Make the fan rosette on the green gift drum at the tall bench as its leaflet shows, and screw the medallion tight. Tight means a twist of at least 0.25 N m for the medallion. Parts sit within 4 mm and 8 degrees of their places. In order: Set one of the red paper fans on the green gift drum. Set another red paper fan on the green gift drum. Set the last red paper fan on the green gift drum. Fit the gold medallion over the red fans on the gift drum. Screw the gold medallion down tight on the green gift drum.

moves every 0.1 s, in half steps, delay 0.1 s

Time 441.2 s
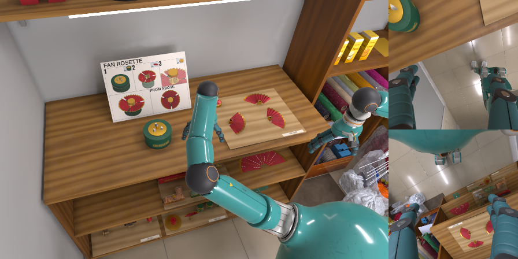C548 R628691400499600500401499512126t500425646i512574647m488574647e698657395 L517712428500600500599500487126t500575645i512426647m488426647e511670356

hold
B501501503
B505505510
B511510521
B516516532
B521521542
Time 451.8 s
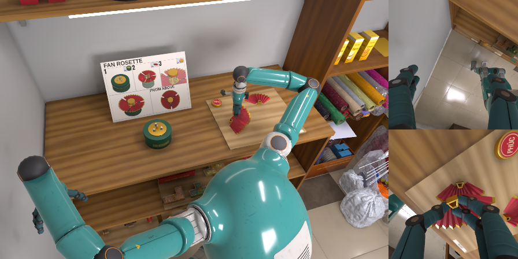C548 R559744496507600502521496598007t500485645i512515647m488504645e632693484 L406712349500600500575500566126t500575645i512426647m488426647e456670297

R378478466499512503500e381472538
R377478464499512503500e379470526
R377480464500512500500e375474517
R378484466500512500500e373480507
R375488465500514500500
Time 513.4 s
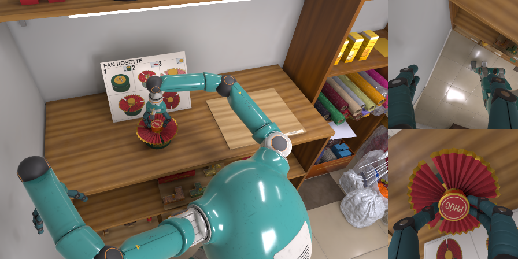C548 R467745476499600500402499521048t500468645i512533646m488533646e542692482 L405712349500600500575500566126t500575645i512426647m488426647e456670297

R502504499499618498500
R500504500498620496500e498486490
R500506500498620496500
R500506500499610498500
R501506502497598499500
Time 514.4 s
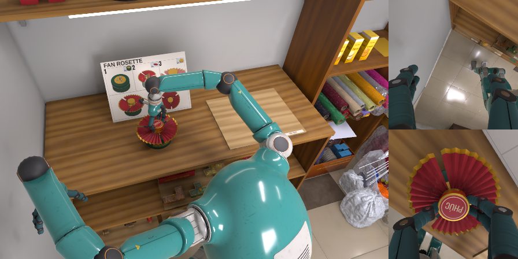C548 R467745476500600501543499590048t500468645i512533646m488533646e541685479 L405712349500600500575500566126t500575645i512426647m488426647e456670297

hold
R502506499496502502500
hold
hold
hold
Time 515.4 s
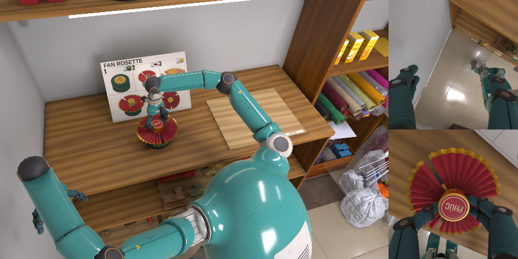C548 R467745476500600501562499578048t500468645i512532646m488533646e541685479 L405712349500600500575500566126t500575645i512426647m488426647e456670297

hold
hold
R501506502498502501500
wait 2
R501506502498512501500
R501506502498522501500
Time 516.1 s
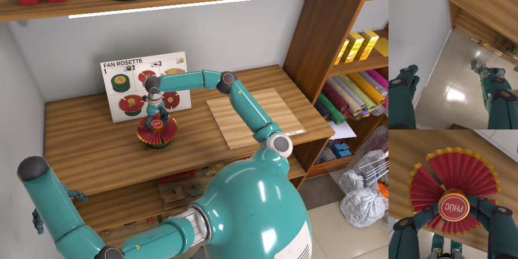C548 R467745476500600501566499575047t500468645i512532646m488533646e541684478 L406712349500600500575500566126t500575645i512426647m488426647e456670297

R501508502498526501500
R499508503498526501500
hold
R499506503500510500500
hold
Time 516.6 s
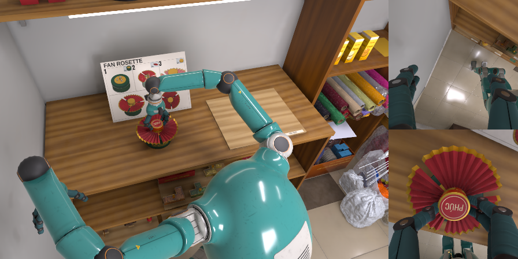C548 R467746476500600500577500563046t500468645i512532646m488531646e541684478 L406712349500600500575500566126t500575645i512426647m488426647e456670297

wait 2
Rt500513497i500489498m500490498
Rt500501500i500499500m500499500
Rt500499500i500501500m500501500
Rt500498500i500503500m500503500
Rt500497500i500504500m500504500
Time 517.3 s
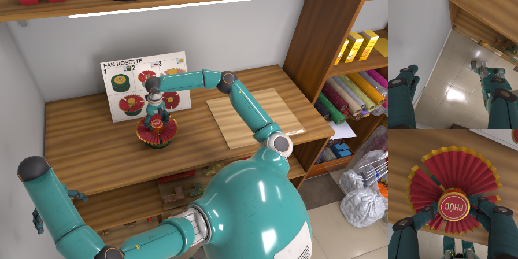C548 R467746476500600501579500562049t500466645i512533646m488532646e541684478 L406712349500600500575500566126t500575645i512426647m488426647e456670297

Rt500492500i500508500m500508500
Rt500484500i500513500m500513500
Rm500511501
Rt500493500
Ri500502500
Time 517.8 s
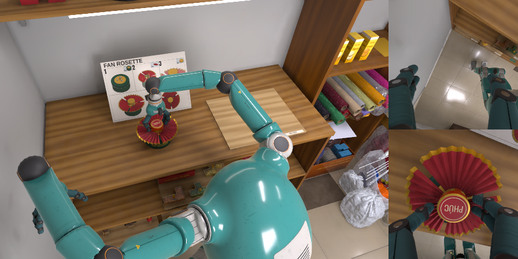C548 R467746476500600500579500561076t500452645i512545646m488545646e541684478 L406712349500600500575500566126t500575645i512426647m488426647e456670297

Rt500501501
hold
R500498500
R500494500
R500482500
R500464500
R506440493
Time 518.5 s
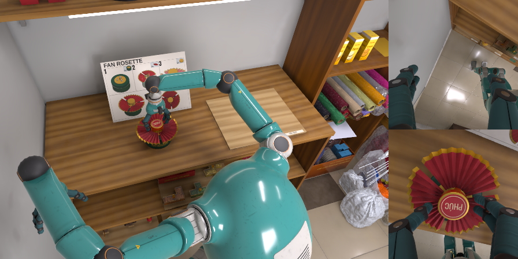C548 R467744476500600500579500561079t500451646i512547646m488547647e541684478 L405712349500600500575500566126t500575645i512426647m488426647e456670297

R517416482e513456484
R530410468e526446485
R545418451
R548436448
R539454458499500498500
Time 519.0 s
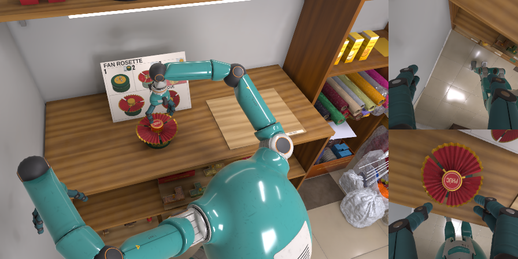C548 R474723468499600501579500561079t500451646i512547646m488547647e547672475 L406712349500600500575500566126t500575645i512426647m488426647e456670297

R524472473
R511490489
hold
hold
hold
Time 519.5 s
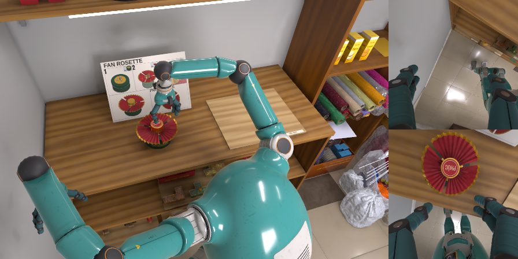C548 R479718463500600500579500561079t500451646i512547646m488547647e552668475 L405712349500600500575500566126t500575645i512426647m488426647e456670297

hold
hold
hold
hold
hold
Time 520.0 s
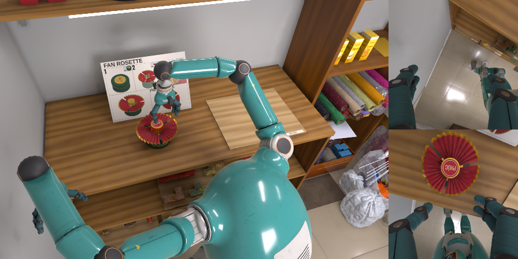C548 R479718463500600500579500561079t500451646i512547646m488547647e551668475 L406712349500600500575500566126t500575645i512426647m488426647e456670297

hold
hold
hold
hold
hold
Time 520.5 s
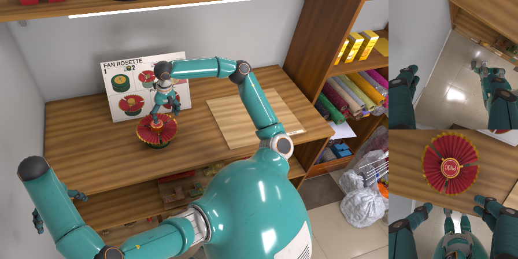C548 R479718463500600500579500561079t500451646i512547646m488547647e551668475 L406712349500600500575500566126t500575645i512426647m488426647e456670297

done
